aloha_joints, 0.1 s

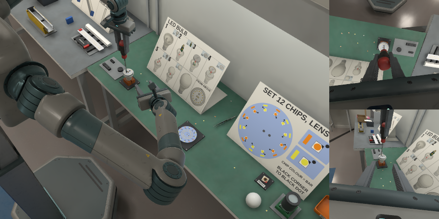R joints 47 72 -77 123 -57 18 -65, 494 -177 229, 31 86 -41, 94 -34 0, 52. L joints 92 23 -100 105 -91 81 -81, 562 55 241, 0 0 -100, -29 96 0, 29. Torso joints 792. Base. Camera -62 -924 1277, 41 45 -79, 74 -67 0
[1.610, 0.406, -1.749, 1.830, -1.584, 1.406, -1.422, 0.22, 0.820, 1.254, -1.335, 2.147, -0.999, 0.307, -1.135, 0.40, 0.792, 0.000, 0.000, 0.000]

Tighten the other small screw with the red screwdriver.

[1.611, 0.407, -1.757, 1.840, -1.599, 1.395, -1.830, 0.00, 0.815, 1.251, -1.333, 2.143, -0.996, 0.307, -1.141, 0.40, 0.794, 0.000, 0.000, 0.000]
